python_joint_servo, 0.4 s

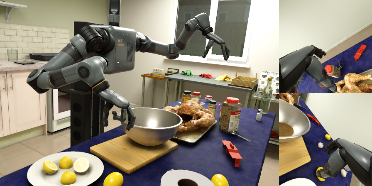R joints -35 36 33 138 64 -76 -17, 347 -432 205, 0 0 -100, 95 31 0, 69, tips 17 4 124, 27 89 125, 6 90 125, -13 40 67. L joints 46 65 -19 122 61 -97 49, 570 235 445, 0 0 -100, -100 0 0, 96, tips 17 13 122, 29 -106 123, 6 -107 125, -18 -107 121. Torso joints 710. Base. Camera 746 -1129 509, -41 89 -22, 90 43 6
right.servo_j([-0.611, 0.631, 0.573, 2.400, 1.117, -1.322, -0.303])
right.gripper.move(0.069)
right.move_thumb(0.017, 0.004, 0.124)
right.move_index(0.027, 0.089, 0.125)
right.move_middle(0.006, 0.090, 0.125)
right.move_ring(-0.013, 0.040, 0.067)
left.servo_j([0.810, 1.130, -0.339, 2.125, 1.060, -1.686, 0.863])
left.gripper.move(0.096)
left.move_thumb(0.017, 0.013, 0.122)
left.move_index(0.029, -0.106, 0.123)
left.move_middle(0.006, -0.107, 0.125)
left.move_ring(-0.018, -0.107, 0.121)
torso.move(0.710)
base.move(0.000, 0.000, 0.000)

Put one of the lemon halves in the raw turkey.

right.servo_j([-0.772, 0.468, 0.647, 2.320, 1.239, -1.287, -0.688])
left.servo_j([0.810, 1.130, -0.340, 2.125, 1.058, -1.685, 0.864])
